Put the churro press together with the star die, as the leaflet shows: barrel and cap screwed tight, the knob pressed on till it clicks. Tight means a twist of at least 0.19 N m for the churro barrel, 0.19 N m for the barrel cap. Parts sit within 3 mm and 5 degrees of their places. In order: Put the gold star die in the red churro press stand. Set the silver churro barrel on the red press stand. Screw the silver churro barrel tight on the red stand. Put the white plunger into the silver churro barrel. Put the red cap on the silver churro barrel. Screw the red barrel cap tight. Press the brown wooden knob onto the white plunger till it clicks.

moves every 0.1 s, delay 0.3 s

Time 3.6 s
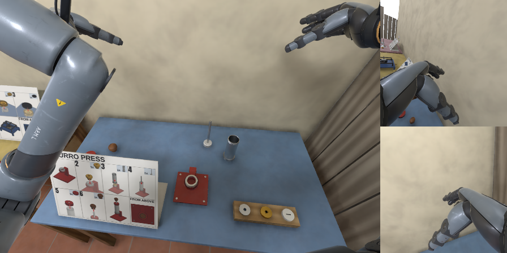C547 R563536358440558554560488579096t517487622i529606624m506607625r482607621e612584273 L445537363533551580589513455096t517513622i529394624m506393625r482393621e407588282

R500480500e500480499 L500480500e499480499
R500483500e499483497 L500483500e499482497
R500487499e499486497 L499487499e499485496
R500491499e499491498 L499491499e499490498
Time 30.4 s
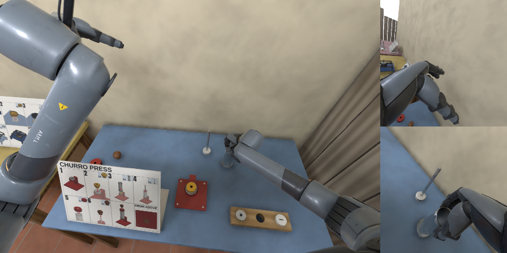C547 R549678379500600500481500598047t517508623i526572625m506573625r487540567e591606277 L445539363533551580589513455096t517513622i529394624m506393625r482393621e407590281

Rt502530495r500500497
Rt502531494i499484496m500484495r500500497
Rr500500497
Rr500500497
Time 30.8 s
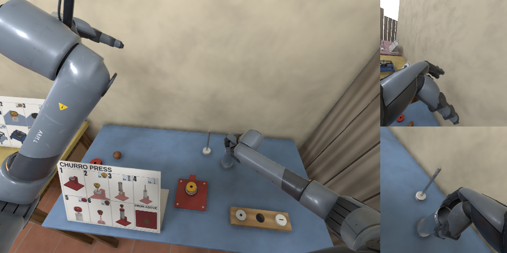C547 R549678379500600500481500598044t516512623i526572624m506572624r487540564e591606277 L445539363533551580589513455096t517513622i529394624m506393625r482393621e407590281

hold
Rr500501497
R500495500500499500500
R500487500500498500500
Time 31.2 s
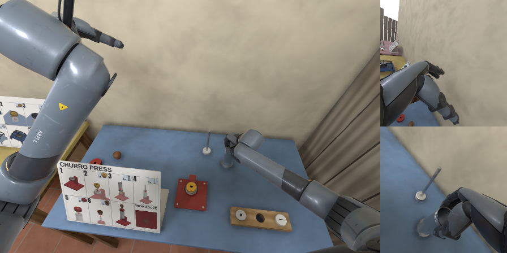C547 R549678379500600500481500598044t516511623i526571624m506572624r487540560e591606277 L445539363533551580589513455096t517513622i529394624m506393625r482393621e407590281

R497478498501492500500r500501498e516486503
R493472494500483500500
R490470490500476500500
R487472487500472500500
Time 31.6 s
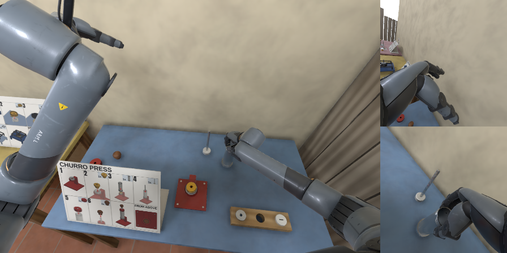C547 R549674379500600500476500597044t516511623i526571624m506572624r487542557e594603277 L445539363533551580589513455096t517513622i529394624m506393625r482393621e407590281

R485477486499470500500
R484480486499470501500
R484482486499470501500
R485484486499470501500
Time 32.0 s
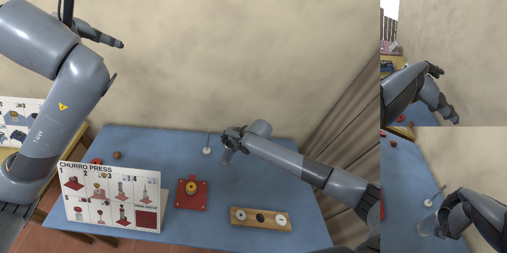C547 R544662374501600500440500580044t516511623i526571624m506572624r486542556e604590281 L445539363533550580589513455096t517513622i529394624m506393625r482393621e407590281

R485485486499470501500
R485486486499470500500
R485487486500470500500
R485488486499470501500
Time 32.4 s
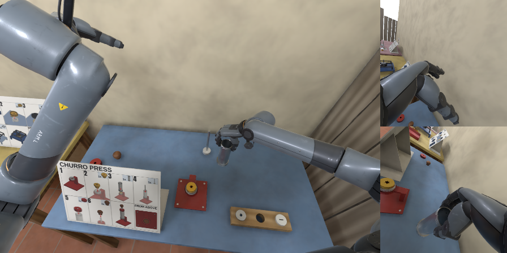C547 R536655367500600500409500542044t516511623i526571624m506572624r486542556e606581287 L445539363533551580589513455096t517513622i529394624m506393625r482393621e407590281

R485489487499470501500t504532494r500501500
R485489487499470500500
R485489486499470500500
R484490486499470500500
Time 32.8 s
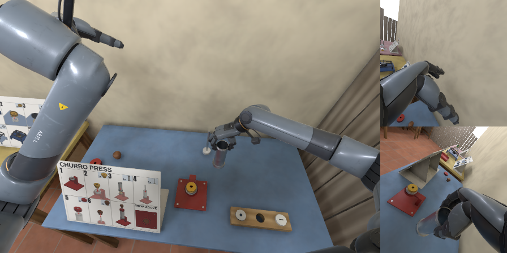C547 R531651362500600500400500505044t516511623i526571624m506572624r486542556e602580292 L445539363533551580589513455096t517513622i529394624m506393625r482393621e407590281

R485490486500470500500
R485491486500470500500
R485491485499470500500
R484492485499471500500
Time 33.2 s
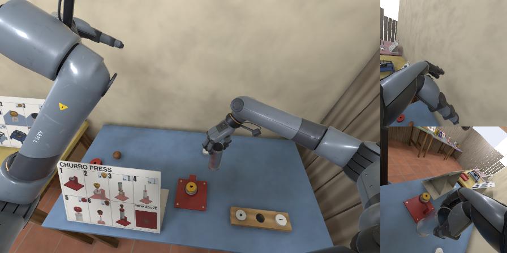C547 R525647356500600501408500461044t516511624i526571624m506572624r486543556e596581298 L445539363533551580589513455096t517513622i529394624m506393625r482393621e407590281

R484492485500471500500
R483492484500470500500
R482492484500470500500e478496515
R481494483499471499500e478496513
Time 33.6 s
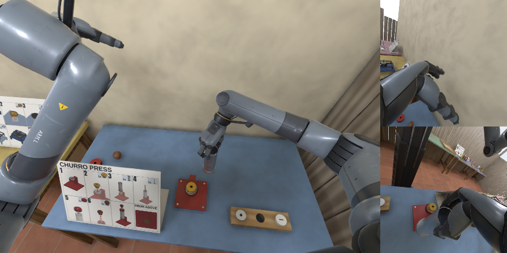C547 R518644350500600500433500426044t516511624i526571624m506572624r486543556e588581304 L445539363533551580589513455096t517513622i529394624m506393625r482393621e407590281

R481494481499471499500e477498512
R480495480500471500500e477500510
R478499479500471500500e476501509
R477504478500473500500e474500509
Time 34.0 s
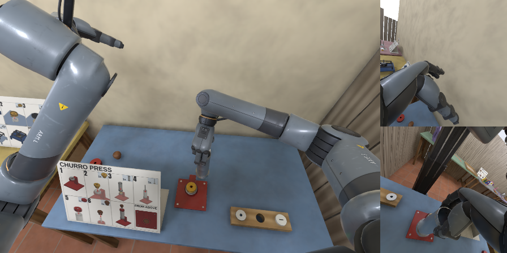C547 R511641343500600500472500404044t516511624i526571624m506572624r486543556e579580310 L445539363533551580589513455096t517513622i529394624m506393625r482393621e407590281

R481510482500478500500e477496509
R489516490500485500500e483496506
R497515496500492500500
R500507499
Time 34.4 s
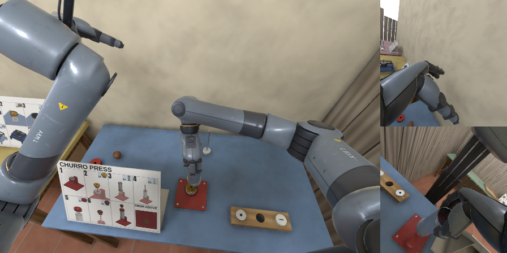C547 R502643334500600500511500401044t516511624i526571624m506572624r486543556e569579314 L445539363533551580589513455096t517513622i529394624m506393625r482393621e407590281

hold
hold
hold
hold
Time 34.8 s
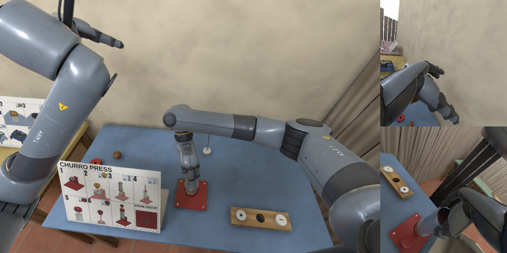C547 R501648333500600500518500402044t517511624i526571624m506572624r486543556e566579314 L445539363533551580589513455096t517513622i529394624m506393625r482393621e407590281

R499499499
R500501498
R501502496
R501503496
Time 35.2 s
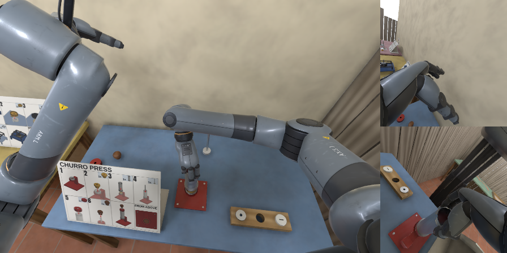C547 R501648333500600500518500402044t517511624i526571624m506572624r486543556e566580314 L445539363533551580589513455096t517513622i529394624m506393625r482393621e407590281

R501503497
R500504498
R500504499
R500504500
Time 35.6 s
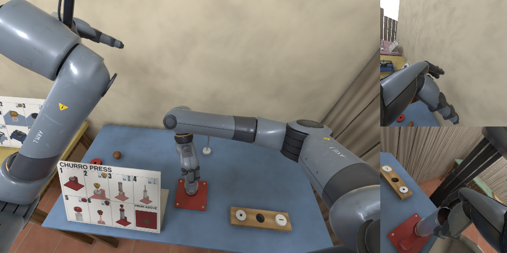C547 R501649332500600500518500402044t517511624i526571624m506572624r486543556e567580314 L445539363533551580589513455096t517513622i529394624m506393625r482393621e407590281

R500504500
R500504499
R500503499
R500503500
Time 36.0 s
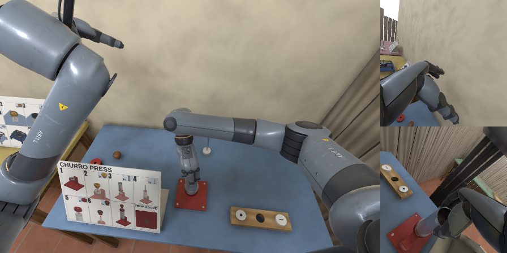C547 R501651332500600500518500402044t517511624i526571624m506572624r486543556e566581314 L445539363533551580589513455096t517513622i529394624m506393625r482393621e407590281

R500504500
R500504499
R500504499
R500499500500500500500
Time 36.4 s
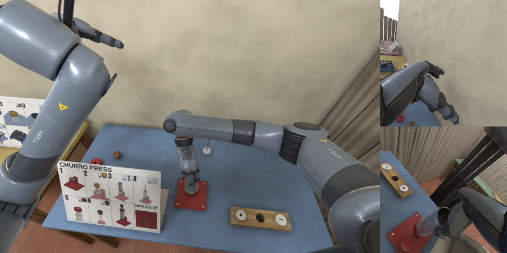C547 R501653332500600500518500402044t517511624i526571624m506572624r486543556e566582313 L445539363533551580589513455096t517513622i529394624m506393625r482393621e407590281

R499499500
hold
hold
hold
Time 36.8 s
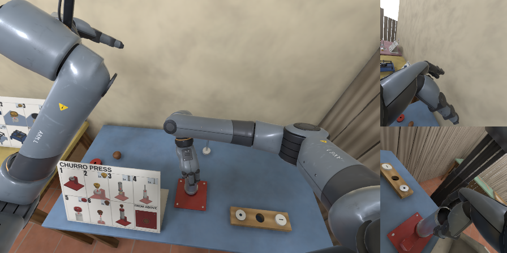C547 R501653332500600500518500402044t517512624i526571625m506572624r486543556e566582313 L445539363533551580589513455096t517513622i529394624m506393625r482393621e407590281

hold
R498500500500524500500
R497500499500548500500
R497500500500557501500
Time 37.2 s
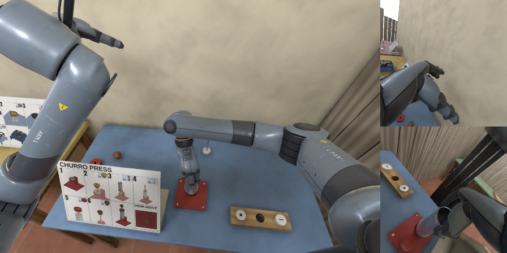C547 R501653332500600500518500402044t517511624i526571625m506572624r486543556e566582313 L445539363533551580589513455096t517513622i529394624m506393625r482393621e406590281

R497500500500558501500e543506478
R497500501500558500500
R497500502500558500500
R497501502500556501500
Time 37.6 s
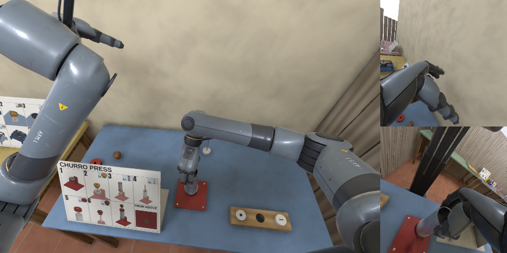C547 R500653331500600501444501417044t518511624i526571625m506572624r486543556e581585306 L445539363533551580588513455096t517513622i529394624m506393625r482393621e406590281

R498501502501554501500
R499501502501552500500
R498501502500552500500
R499501502501554500500e498541454
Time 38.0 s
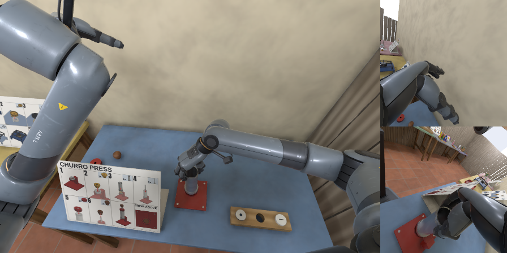C546 R499653332501600500401501486043t518511624i526571625m506572624r486543556e597587293 L445539363533550580588513455096t517513622i529394624m506393625r482393621e407590281

R499501502501556500500
R500502502501557500500
R500502502501559499500
R501502502501559499500
